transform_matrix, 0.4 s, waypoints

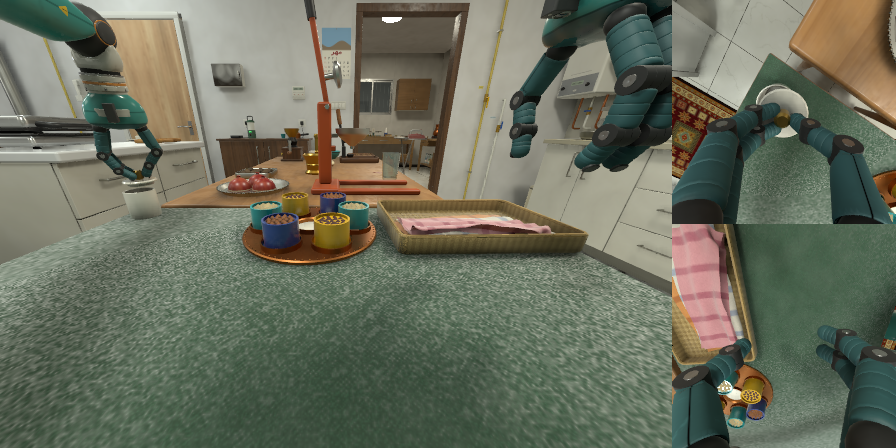R 424 -217 168, 0 0 -100, -100 -1 0, 71, tips 0 -45 145, 12 44 146, -12 44 147. L 688 429 104, 14 8 -99, 49 -87 0, 8, tips 0 14 145, 12 -12 147, -12 -10 147. Base. Head 0 22. Camera 190 0 181, 93 0 -38, 0 -100 0
right matrix: 0.005 -1.000 0.004 0.424 -1.000 -0.005 -0.004 -0.217 0.004 -0.004 -1.000 0.168; gripper: 0.071; thumb: 0.000 -0.045 0.145; index: 0.012 0.044 0.146; middle: -0.012 0.044 0.147
left matrix: 0.858 0.493 0.143 0.688 0.487 -0.870 0.080 0.429 0.164 0.001 -0.986 0.104; gripper: 0.008; thumb: 0.000 0.014 0.145; index: 0.012 -0.012 0.147; middle: -0.012 -0.010 0.147
base: 0.000 0.000 0.000
head: -0.002 0.385

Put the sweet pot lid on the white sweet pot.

right gripper: 0.072
left matrix: 0.858 0.494 0.144 0.688 0.487 -0.870 0.081 0.440 0.165 0.001 -0.986 0.097; gripper: 0.000; thumb: 0.000 0.006 0.142; index: 0.012 -0.003 0.144; middle: -0.012 -0.006 0.145
head: 0.000 0.383
